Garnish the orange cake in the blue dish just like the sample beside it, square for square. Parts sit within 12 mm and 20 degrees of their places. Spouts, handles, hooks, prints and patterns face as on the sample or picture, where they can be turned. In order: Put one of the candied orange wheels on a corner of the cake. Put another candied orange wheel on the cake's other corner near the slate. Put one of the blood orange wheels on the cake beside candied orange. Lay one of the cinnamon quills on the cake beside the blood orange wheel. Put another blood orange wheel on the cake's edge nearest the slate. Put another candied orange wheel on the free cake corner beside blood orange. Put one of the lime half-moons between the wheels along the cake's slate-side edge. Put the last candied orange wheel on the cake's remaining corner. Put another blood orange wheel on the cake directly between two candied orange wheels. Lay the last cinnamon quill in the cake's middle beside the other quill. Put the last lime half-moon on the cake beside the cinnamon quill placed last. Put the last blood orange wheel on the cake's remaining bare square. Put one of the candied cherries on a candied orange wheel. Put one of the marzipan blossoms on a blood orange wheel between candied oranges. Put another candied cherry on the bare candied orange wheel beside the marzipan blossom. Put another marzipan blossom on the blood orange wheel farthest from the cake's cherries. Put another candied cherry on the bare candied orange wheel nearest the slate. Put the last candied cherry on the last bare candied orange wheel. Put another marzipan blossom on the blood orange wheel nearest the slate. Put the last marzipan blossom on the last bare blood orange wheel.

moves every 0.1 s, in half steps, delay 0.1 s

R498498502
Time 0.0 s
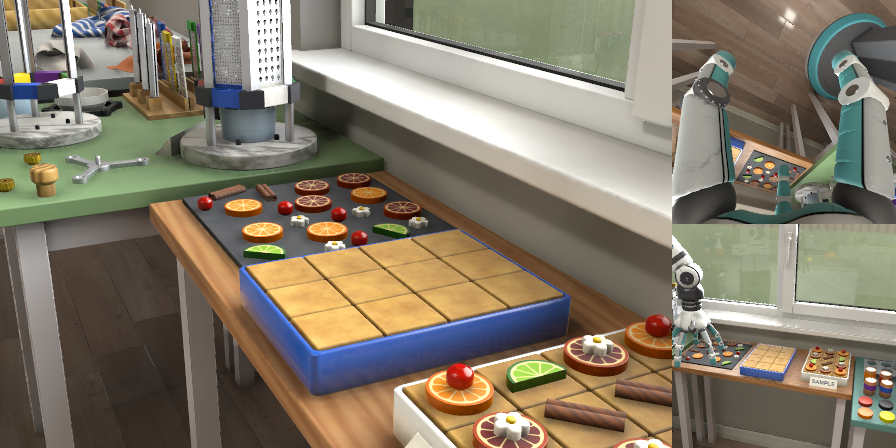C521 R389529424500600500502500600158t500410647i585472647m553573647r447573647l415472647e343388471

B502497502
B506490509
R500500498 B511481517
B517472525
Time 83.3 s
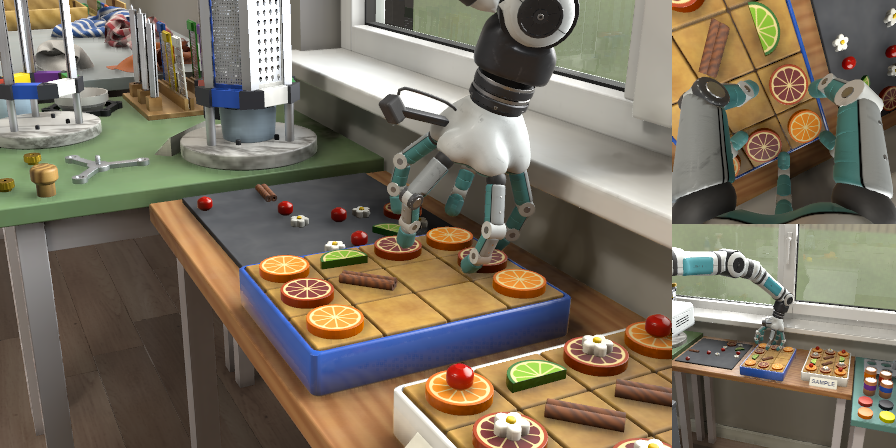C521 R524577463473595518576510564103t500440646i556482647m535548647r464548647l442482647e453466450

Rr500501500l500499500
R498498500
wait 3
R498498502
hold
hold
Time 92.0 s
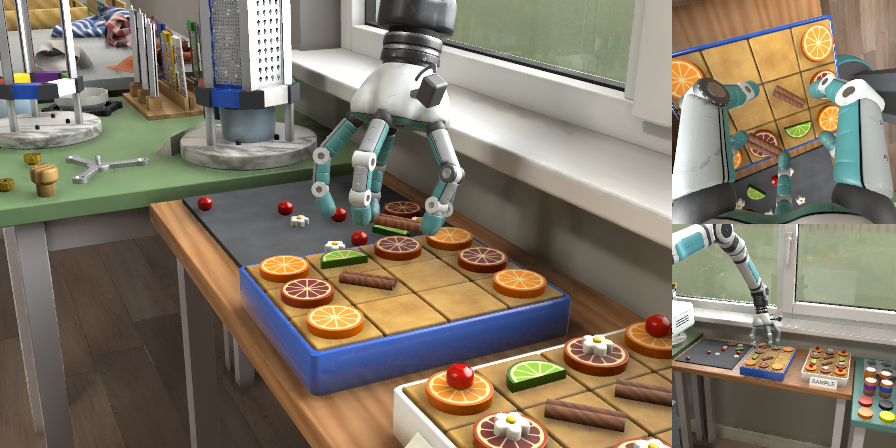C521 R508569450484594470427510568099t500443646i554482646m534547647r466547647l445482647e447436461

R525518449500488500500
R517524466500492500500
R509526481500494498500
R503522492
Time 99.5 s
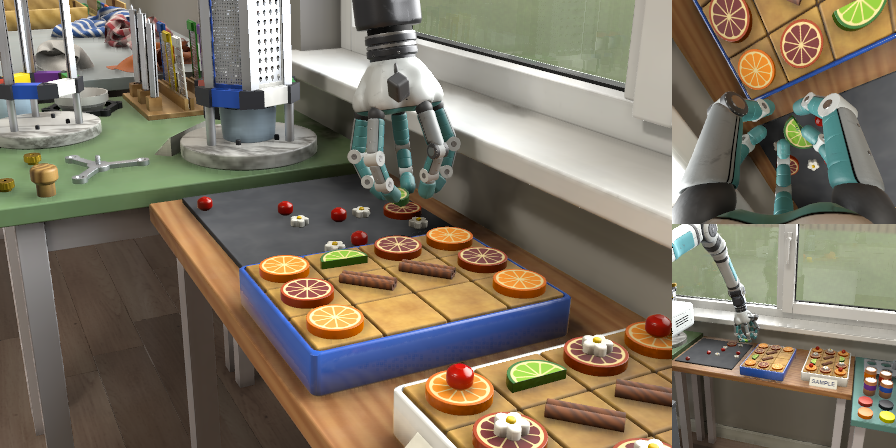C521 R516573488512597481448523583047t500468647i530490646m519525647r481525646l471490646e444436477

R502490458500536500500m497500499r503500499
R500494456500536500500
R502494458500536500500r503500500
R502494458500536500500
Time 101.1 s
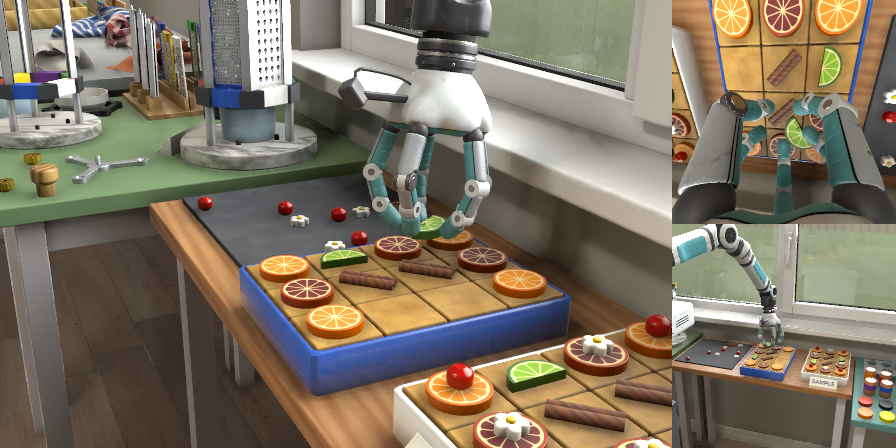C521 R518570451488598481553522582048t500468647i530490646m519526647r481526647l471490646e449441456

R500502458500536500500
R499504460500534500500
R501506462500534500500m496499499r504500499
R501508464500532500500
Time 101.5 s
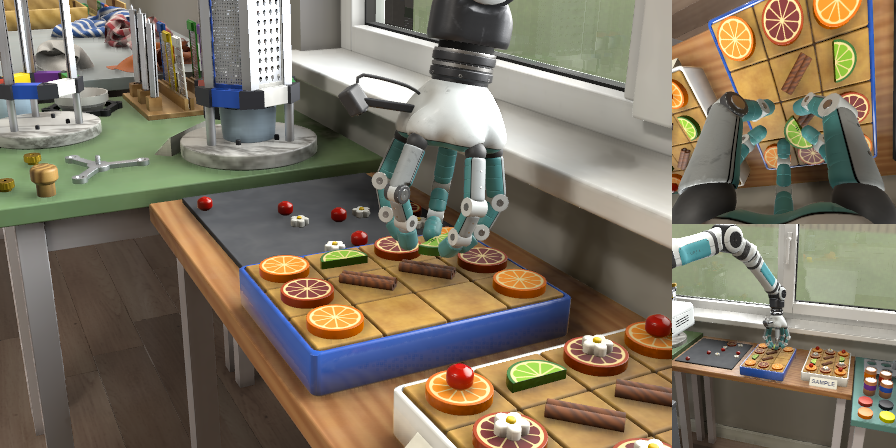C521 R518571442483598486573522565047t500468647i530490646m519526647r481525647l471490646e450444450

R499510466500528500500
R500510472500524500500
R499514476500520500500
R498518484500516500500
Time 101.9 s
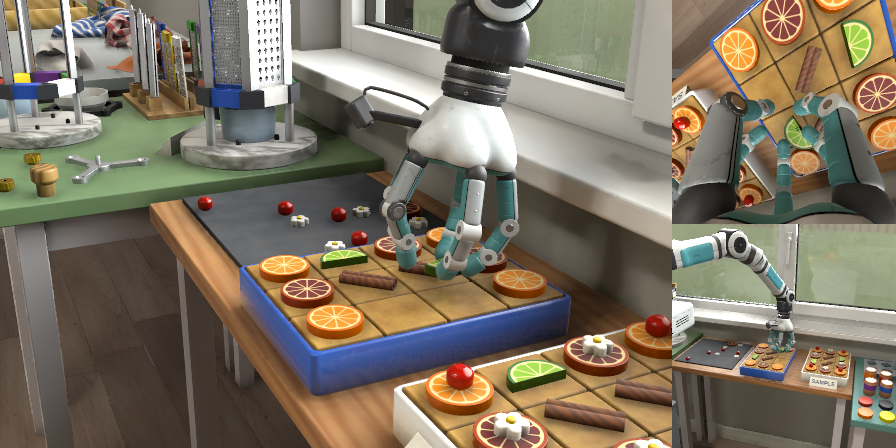C521 R519574435480597490585522547047t500468647i530490646m519526647r481526647l471490646e451449445

R500522488500512500500
R499520494
R496516497t500498500i502499500m497500498r503501499l498500500
R494506499t500495500i505498500m500504498r501504499l494499500
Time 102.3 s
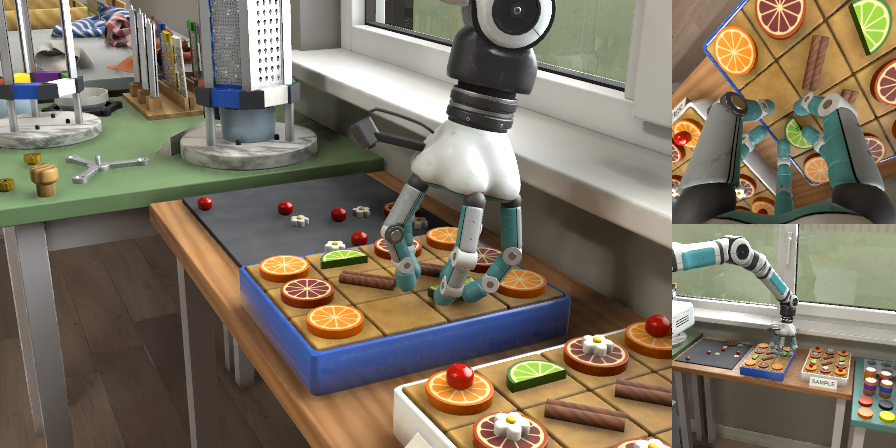C521 R519578432479597492589523539047t500468647i530490646m519526647r481526647l471490646e452454443

R490498497t500491500i508497500m502508499r498508500l491498500
Ri508498500m503509500r497509500
Rm504507500r497508500l495498500
Rm503503500r497504500
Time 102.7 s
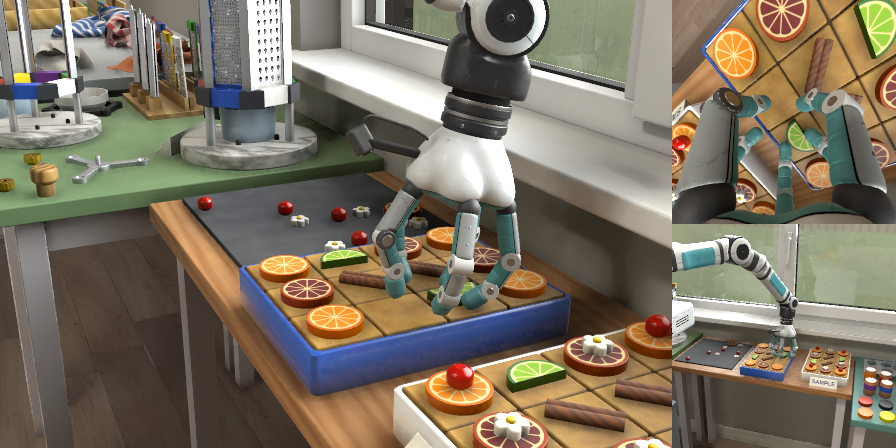C521 R518579431479597492589522539061t500461647i536488646m521532646r479532646l463488646e452453443

Ri501500500m502500501r497501500
Rm501498501
Rr497499501
hold
R498498502
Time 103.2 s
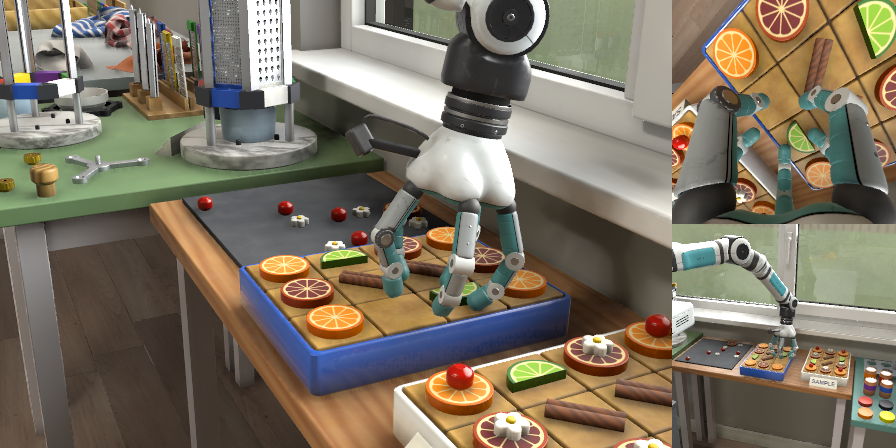C521 R518579432479597492589522539066t500459647i539488646m524533646r476534646l461487646e452453443

hold
hold
hold
R496482503
R494466513r500500501
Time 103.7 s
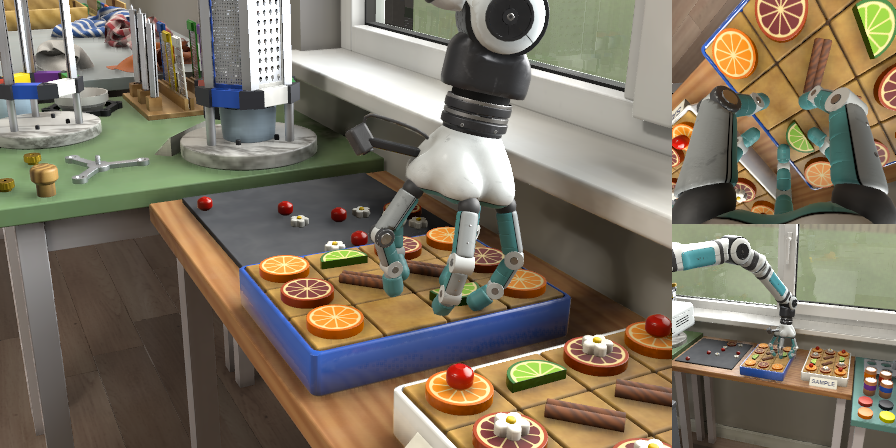C521 R518579432479597492589522539066t500459647i539488646m524533646r475533647l461487646e452453443

R492464547500496498500r501499500
R485474581501492496500t500498500i502499500m501502500r500501500l498499500
R483484601501492496500t500494500i505498500m503505500r498504499l495498500
R480492606503492496500t500491500i508497500m505507500r495507499l492497500
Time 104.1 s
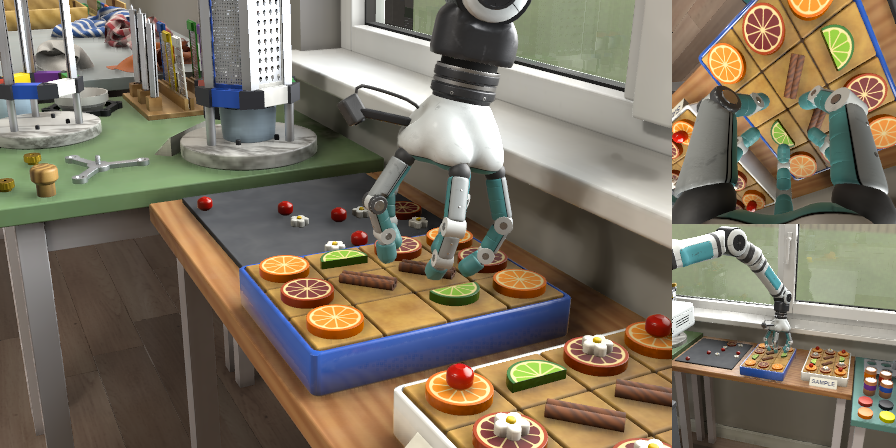C521 R516573442481598491588521542066t500459647i539487647m524533647r475533647l461487646e451445448

R480498608503490496500t500490500i510497500m507509500r494509500l490497500
R482502609503492496500t500489500i511496500m507509500r493510500l489497500
R482504607503492496500t500489500i512496500m507510500r493510500l488496500
R480504606503490496500t500489500i511496500m507509500r493509500l489497500
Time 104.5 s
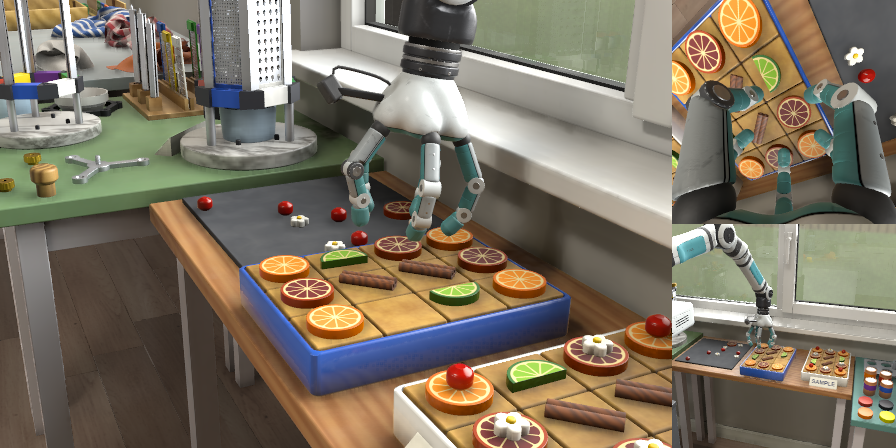C521 R512573466484598491586518548088t500448647i549484647m530542647r470542647l451484646e449441461

R480502606503490496500t500493500i507498500
R482504607503492496500i504499500l496499500
R482508605504492499500r499501500
R482514603504492499500
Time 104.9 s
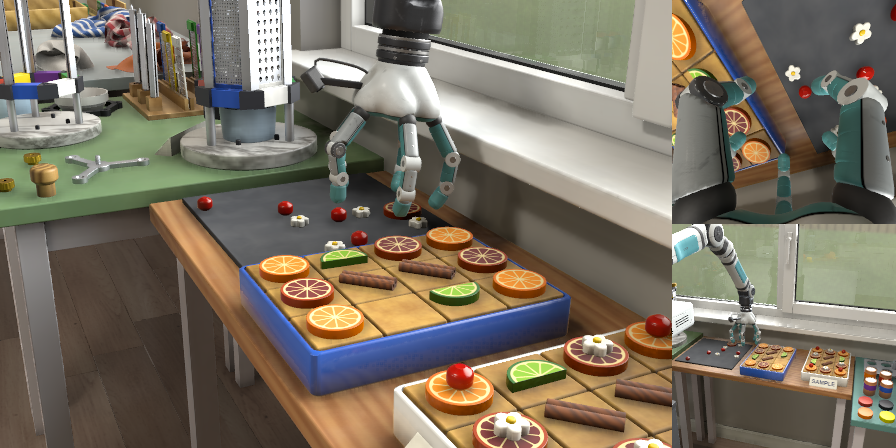C521 R508574489488599491583515554109t500437647i559481647m537550647r463550647l441481647e446441474

R483520595503492496500
R485526581503492496500
R493526554
R499524526
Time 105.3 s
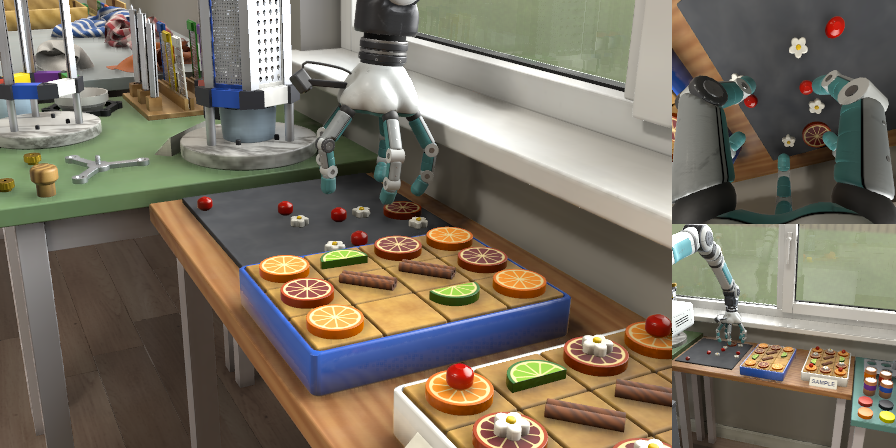C521 R505579511490599492580513559109t500437647i560481647m537551647r463551647l440481647e443446485

R501514506
R500502500
hold
hold
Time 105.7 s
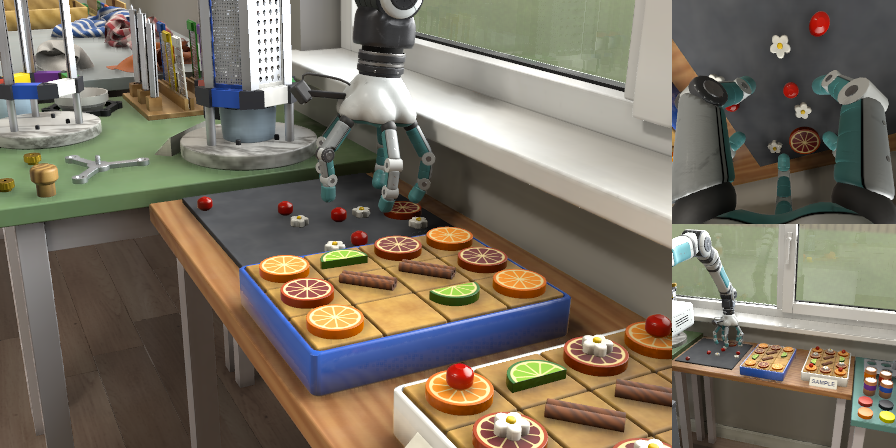C521 R505582514490599492579513560109t500437647i560481647m537551647r463551647l440481647e443451487

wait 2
R501498496
hold
R499498496
hold
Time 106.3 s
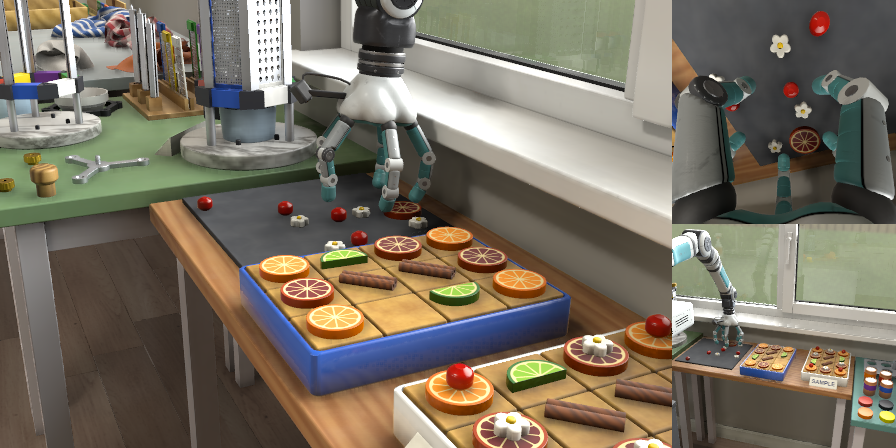C521 R505582514490599492579512560109t500437647i560481647m537551647r463551647l440481647e443451487

hold
R506508501
R514520504
R512526504
R508524503t500502500i499500500m499499500r501499500l502500500
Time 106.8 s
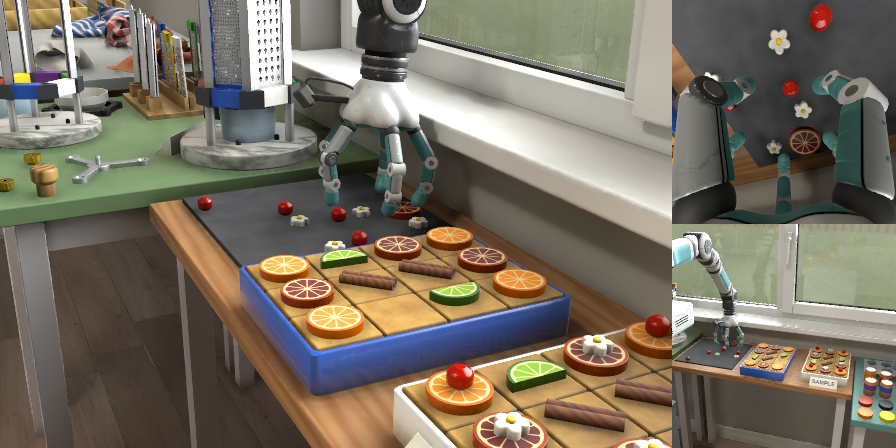C521 R507585515490599492579513560109t500437647i560481647m537551647r463551647l440481647e444454487

R502518500t500505500i495501500m497496500r503496500l505501500
R500512498
R500506500t500505500i495502500m497496500r503496500l505502500
R502502500t500505500i495502500m497496500r503496500l505502500
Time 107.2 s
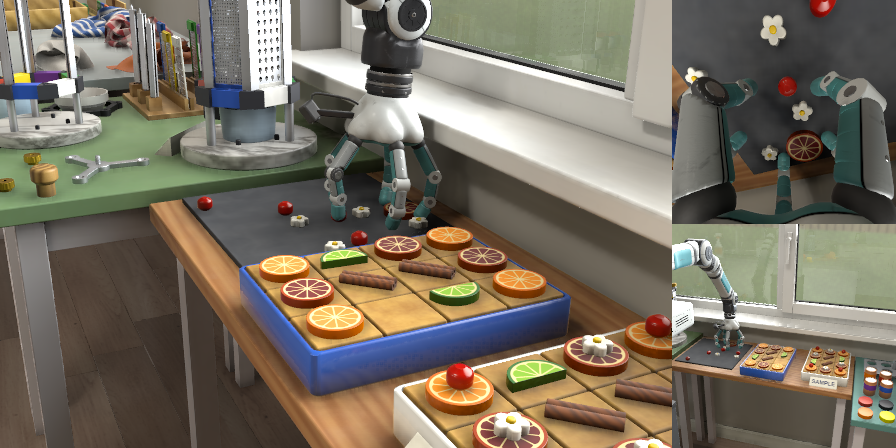C521 R508589515490599492579512560103t500441647i556481647m536548647r465548647l444482647e444460487

R502502500m496496500r504496500
R502502500t500503500i495502500m496496500r504496500l505501500
Rt500505499i493502499m494494499r505494499l507502499
R498500498t500505499i493502499r505495499l507502499
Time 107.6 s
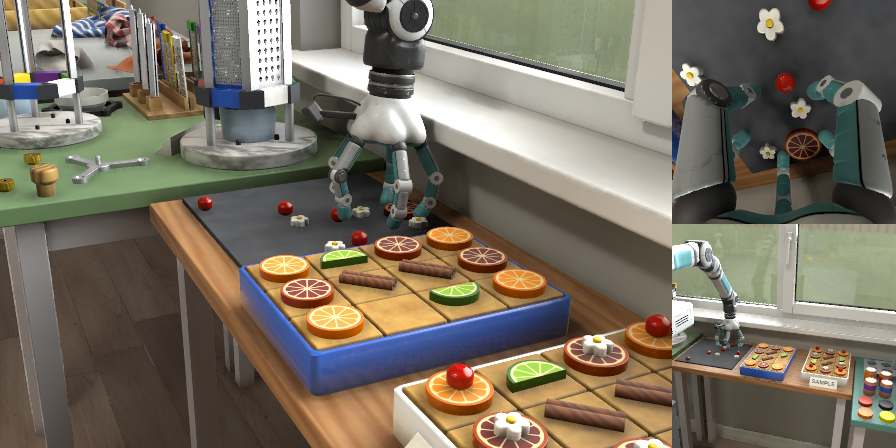C521 R509589516491599493579512560093t500446647i552483647m533544646r467544646l449483647e444461487

R498498498t500499500i501500500m499501500r501501500l498500500
R498492498m499503501r501503501
R498484498
R494476497t500499500r502502500
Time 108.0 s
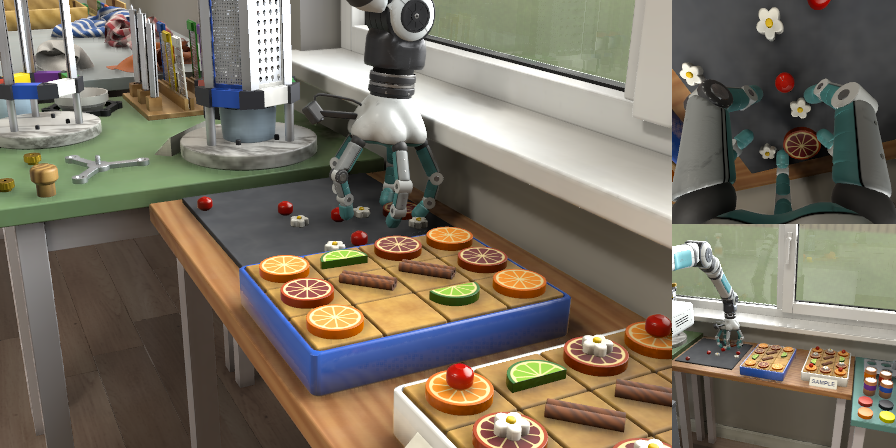C521 R509589516490599493579512560091t500447646i549484646m533543646r467543646l451484646e444461487

R487470492r502501500
R481468489
R487478492m498500500
Rr501499500
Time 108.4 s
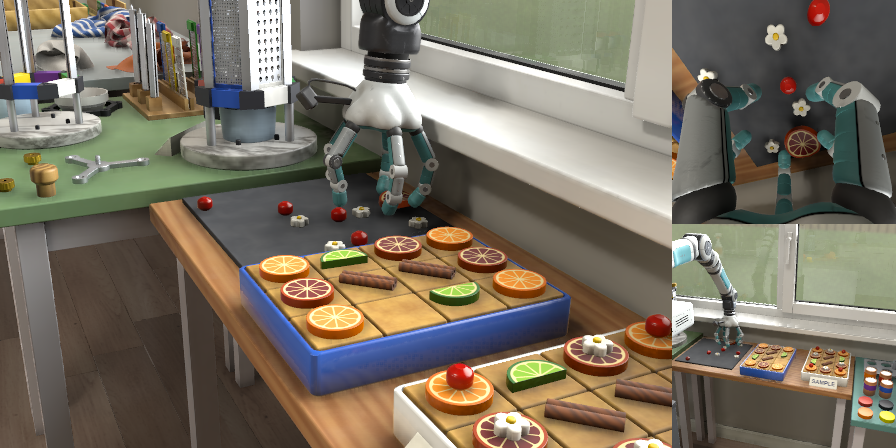C521 R507584515490599493579512560093t500446646i550484647m532544647r468545647l449484646e444453487

R498498498
Rm499499500
R499496496m499499500
R497484490
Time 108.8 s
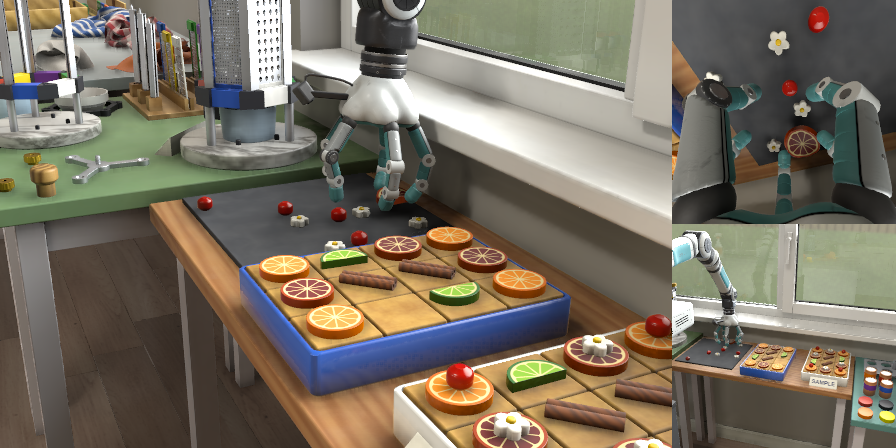C521 R506583515490599492579512560092t500446646i550484647m531545647r468544647l449484646e444452487

R495472475m499499500r501499500
R495464449
R494466423500498500500r501498500
R494470406m499499500
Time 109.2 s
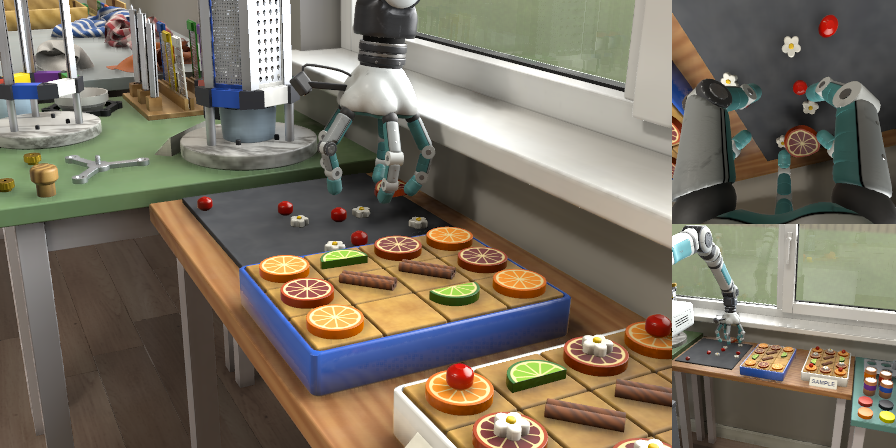C521 R505578509490599493579512560092t500446646i550484647m531544647r468544647l449484646e444445484

R493476398
R494482396
R494486396500498500500m499499499
R496486397
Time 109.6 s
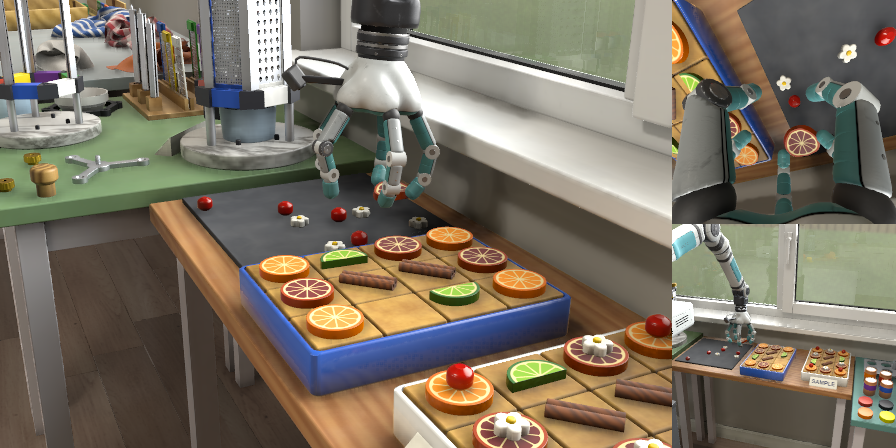C521 R504573488491599493579512560091t500446646i550484647m531543647r468543647l449484646e444435473

R496486397
R494486396
R494488396r502500499
R494488396
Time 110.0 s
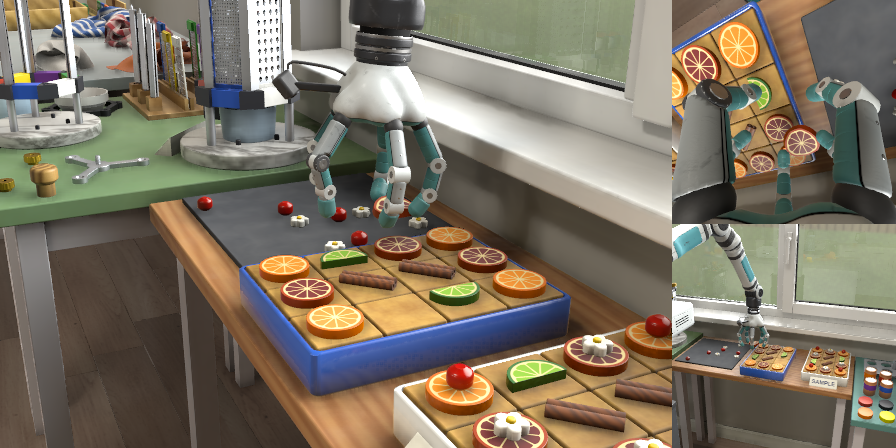C521 R503570465491599493578512561090t500446646i550484647m531543646r468543647l449484646e445429460

R493490398
R495492400500498500500
R495498404m500501500r501501500
R493506412r500501500
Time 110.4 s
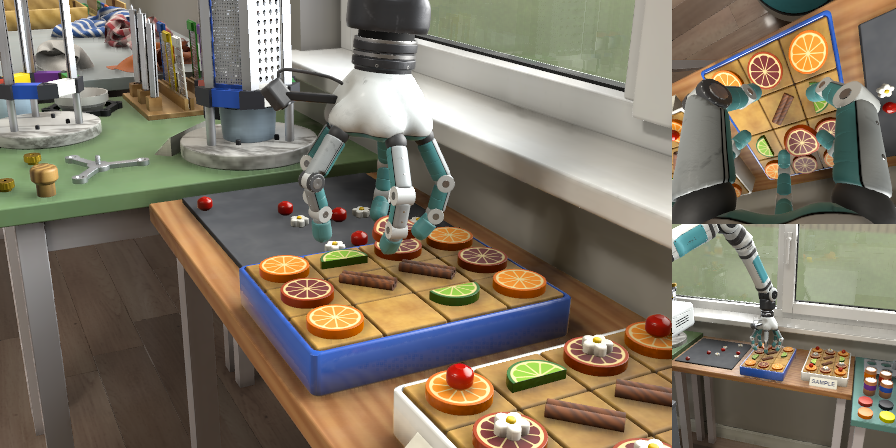C521 R502568442491599493578512562090t500446646i550484647m531543646r469543646l449484646e444426448

R494514425m500501501
R496522439
R498528455r500500501
R495532473
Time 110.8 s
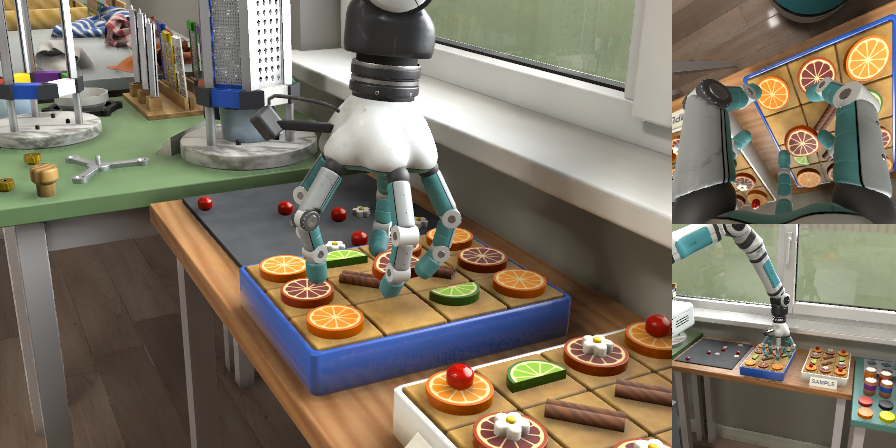C521 R502572425491599493578512562092t500446646i550484647m532544647r469544646l449484646e445429438

R498530486m499499500
R499524494
R498516500t500498500i503499500m500501500r500501500l498499500
R494506499t500495500i506498500m502504500r497504500l495498500
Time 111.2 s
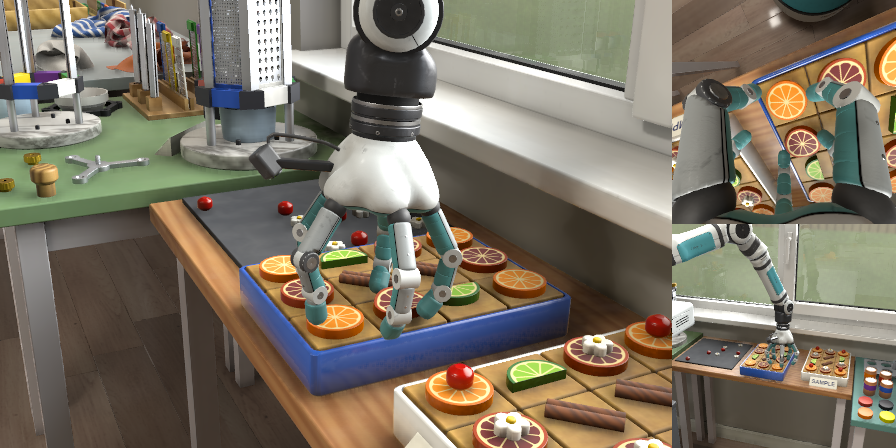C521 R501578421490599493578512562092t500446646i550484647m532544647r468544647l449484646e447435436

R493500495t500491500i509497500m505508499r495508499l492497500
R493498495m505509499r495509499
Rm503505499r495507499
Rm501501500r498503500l498499500
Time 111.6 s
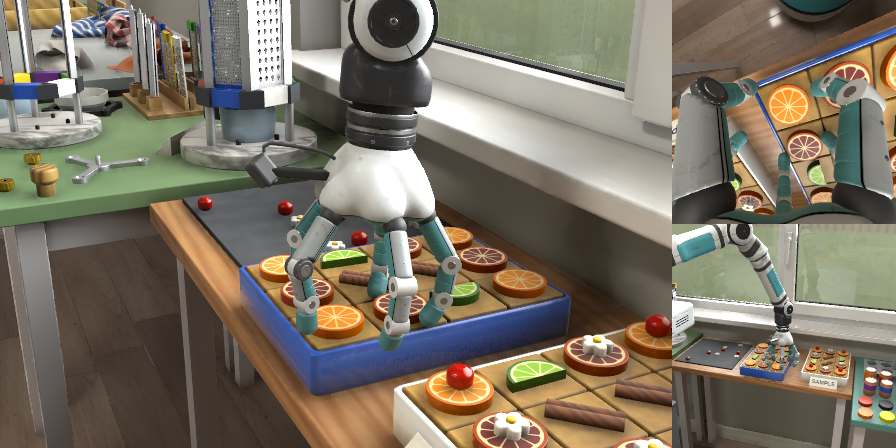C521 R501580420491599493578512562107t500439646i558481647m536550646r464550646l442481646e447435435

Rr500499500
hold
hold
R498496502
R497496504
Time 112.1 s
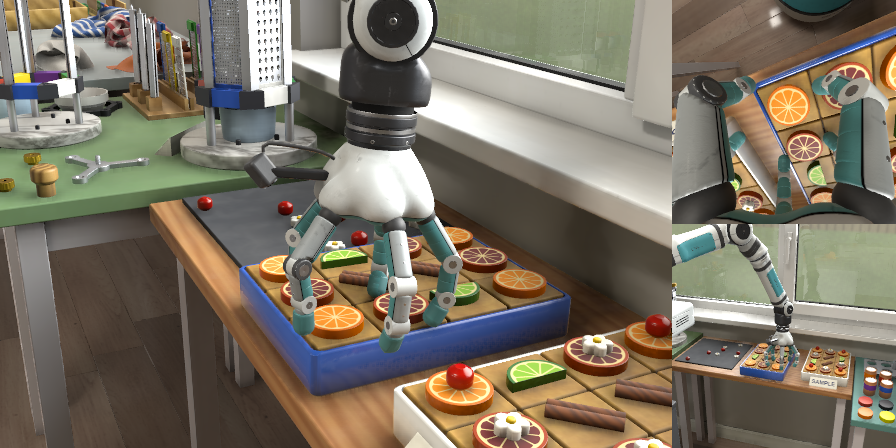C521 R500580420491599493578512562111t500437646i559481647m537551646r462552646l441481646e447435435

hold
hold
hold
R497482504
R496466514
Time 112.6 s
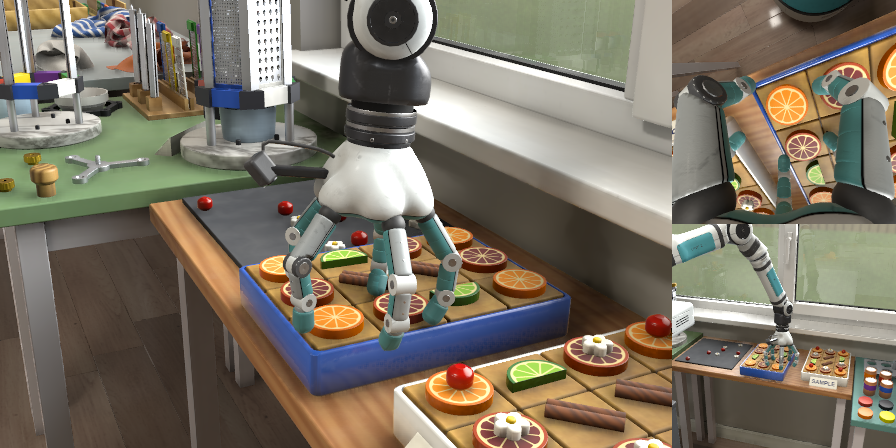C521 R500579421491599493578512562111t500437646i559481647m537551646r462552646l441481646e447435435

R494466546502500498500
R494476578503500494500t500502500i498500500m499498500r501498500l502501500
R493488600505502495500t500505500i495501500m497496500r503495500l505502500
R492496606505502495500t500509500i492503500m495493500r505493500l508503500
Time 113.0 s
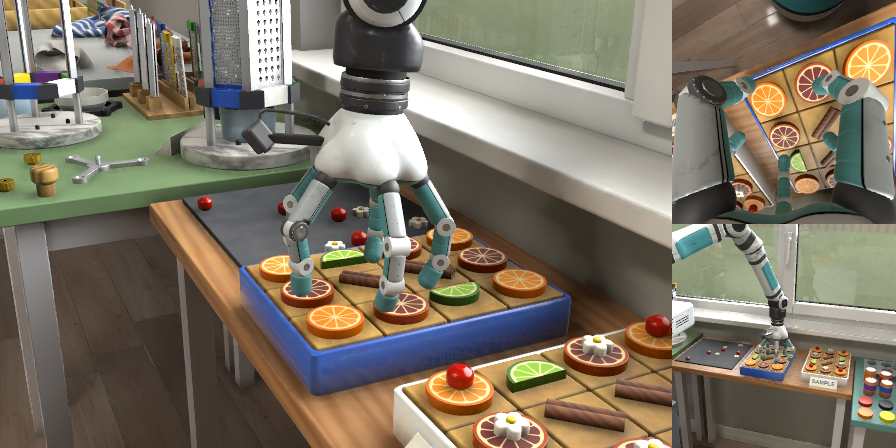C521 R500573430493600494578510562110t500437646i559481647m537551646r463551646l441481646e445428441

R492500606505502493500t500511500i490503500m493491500r507491500l510503500
R492502606507502493500t500511500i489504500m493490500r507490500l511504500
R492506606507502493500t500511500i489504500m493490500r507490500l511504500
R490506606505502495500t500511500i489504500m493491500r507491500l511504500
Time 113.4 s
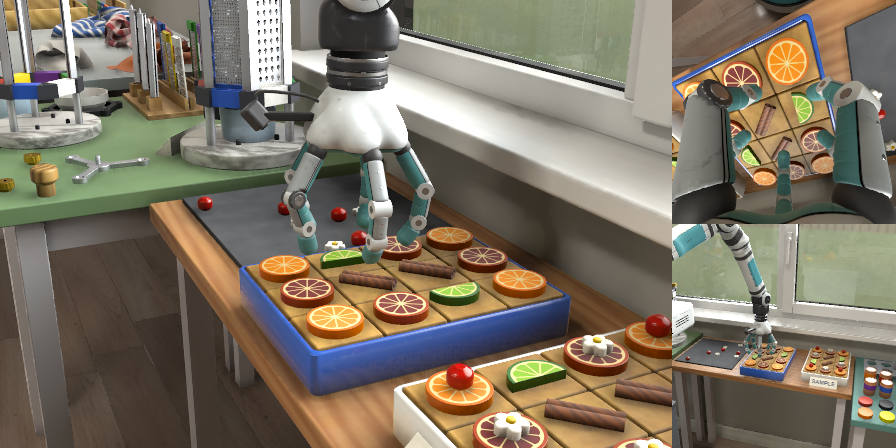C521 R499573454497600498579504561088t500449646i550484647m531542646r469542646l451484647e444426453

R490506606505502495500t500512500i488504500m493491500r507491500l511504500
R492506606507502493500t500512500i488503500m493490500r507491500l512503500
R492506604507502493500t500511500i488503500m493490500r507491500l512503500
R492506604505502493500t500511500i489503500m493490500r507491500l512503500
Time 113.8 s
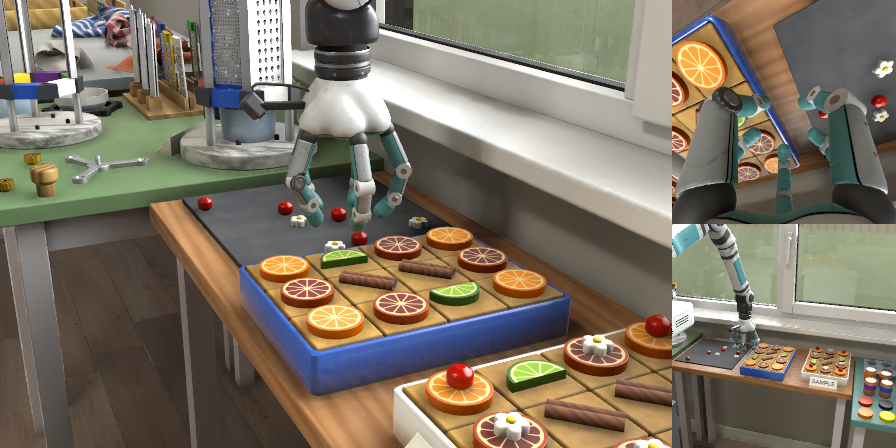C521 R497575478502600501580498560061t500463647i536488647m523531647r477532646l463488647e443426466

R492508604505502493500t500510500i489504500m493491500r507491500l511504500
R492510604507502495500t500505500i495502500m497496500r506492500l505502500
R493512596507502495500t500504500i495502500m497496500r503496500l504502500
R495514582505502495500t500501499i497501499m499498499r501499499l503501499
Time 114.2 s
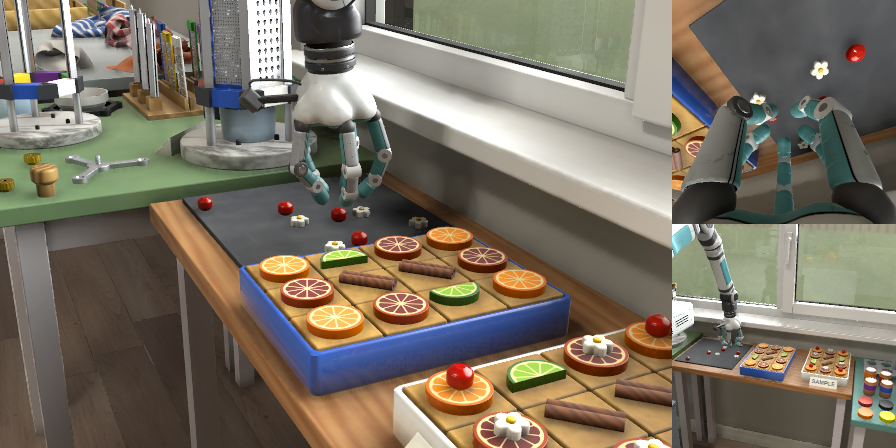C521 R496577502507600505581492558036t500475647i524492647m515521647r485522647l476492647e440429479

R495516556t500506498i492503497m495493497r503495497l509503497
R496514532503500496500t500501500i498501499m499499499r500499500l502500499
R498508512t500504498i493502497m496494497r504494497l506502497
R500500502t500498501i503499501m501502501r499501501l497499501
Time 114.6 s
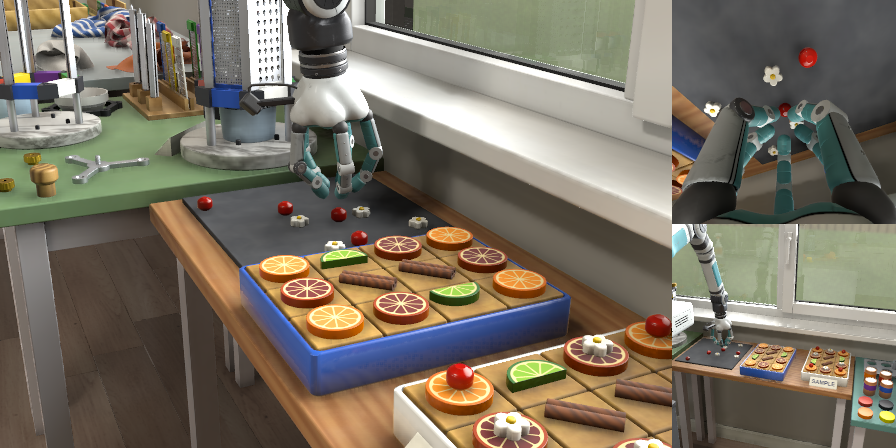C521 R495581515510599506581488557027t500479645i519494645m512517645r487518645l481494645e439433486

R500498498502500500500r499501501
Rm502503502l496499502
hold
hold
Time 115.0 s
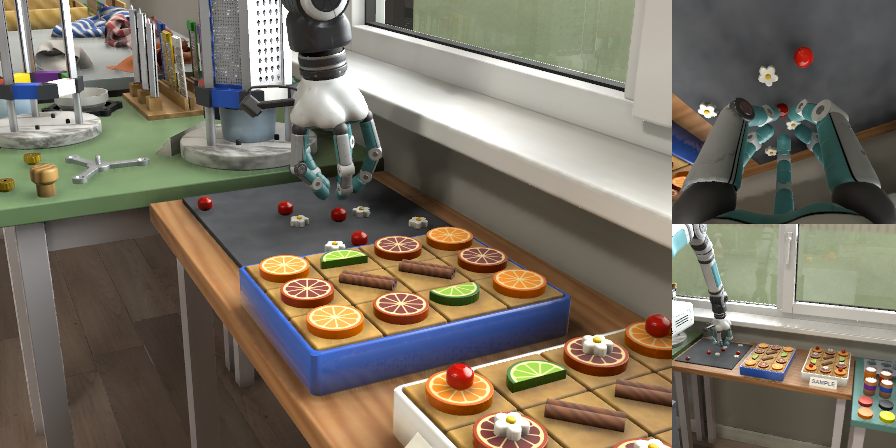C521 R495581516510599507581488557029t500477646i521493646m513518646r487518646l479493646e439434487

hold
R499498496
hold
R501498496
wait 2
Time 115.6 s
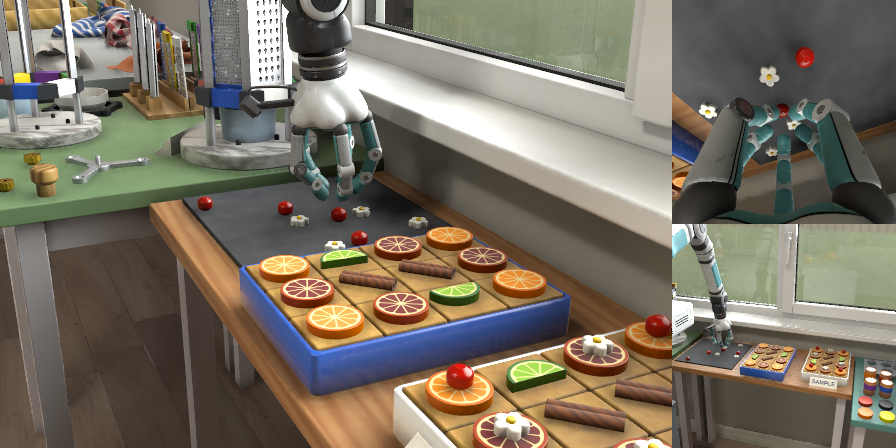C521 R495582516510599507581488557030t500477646i522493646m513519646r486518646l478493646e439434486

hold
R498512498
R498526498
R498530498
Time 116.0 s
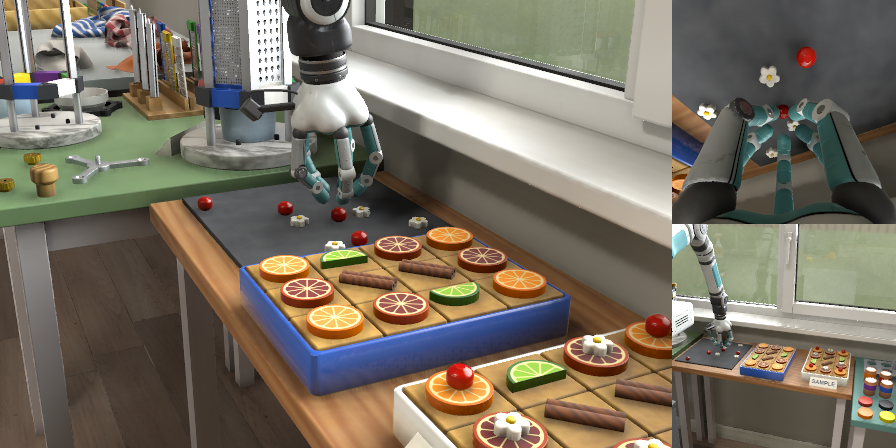C521 R495584515510599507581488557030t500477646i522493646m513519646r486519646l478493646e439435486

R500526498t500501500i499500500m499499500r500500501l501500500
R498520498t500504500i496501500m497496500r503497500l504501500
R498514498t500508500i493502500m495493500r505494500l508502500
Rt500504500m497496500r503496500l504501500
